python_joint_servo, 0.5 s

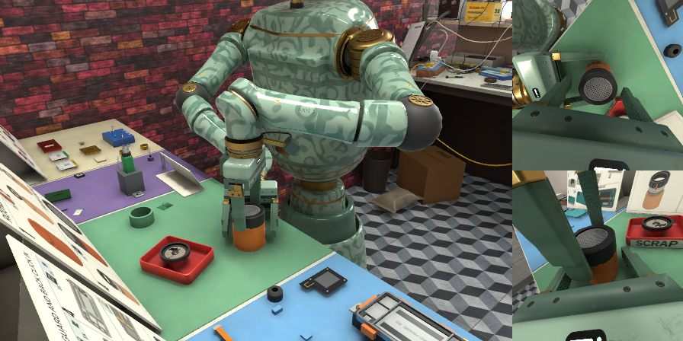R joints 79 -14 -109 74 -1 -50 -68, 498 287 30, 63 73 -27, 76 -65 -1, 83. L joints 82 54 -68 106 122 -122 -144, 498 286 74, 0 1 -100, 81 58 0, 89. Torso joints 251. Base. Camera 902 844 478, -55 -72 -42, -78 62 -3
right.servo_j([1.372, -0.248, -1.895, 1.287, -0.011, -0.880, -1.179])
right.gripper.move(0.083)
left.servo_j([1.424, 0.949, -1.193, 1.844, 2.128, -2.124, -2.519])
left.gripper.move(0.089)
torso.move(0.251)
base.move(0.000, 0.000, 0.000)

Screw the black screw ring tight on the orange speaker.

right.servo_j([1.383, -0.211, -1.890, 1.362, 0.002, -0.911, -1.185])
right.gripper.move(0.088)
left.servo_j([1.460, 0.952, -1.199, 1.847, 2.172, -2.154, -2.504])
left.gripper.move(0.090)
